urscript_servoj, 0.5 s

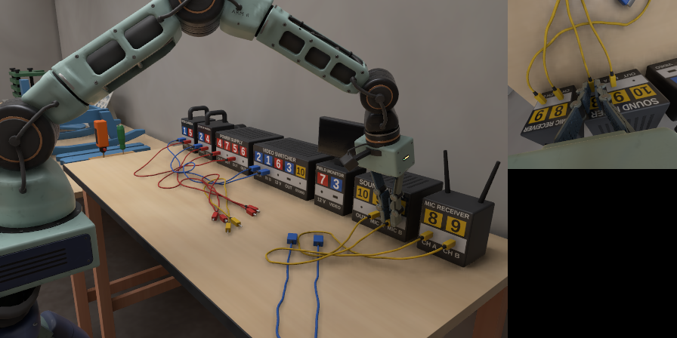R joints 18 50 -20 72 33 48 -49, 647 -301 64, 31 0 -95, 1 100 0, 11. Torso joints 316. Base. Camera -71 -751 415, 59 75 -30, 79 -61 0
servoj([0.3122, 0.8781, -0.3513, 1.2631, 0.5818, 0.8301, -0.8489])
rq_move(235)
set_torso([0.316])
set_base([0.000, 0.000, 0.0000])

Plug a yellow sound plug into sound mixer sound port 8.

servoj([0.3123, 0.8736, -0.3507, 1.2703, 0.5816, 0.8286, -0.8516])
rq_move(194)
set_base([-0.001, 0.000, -0.0007])
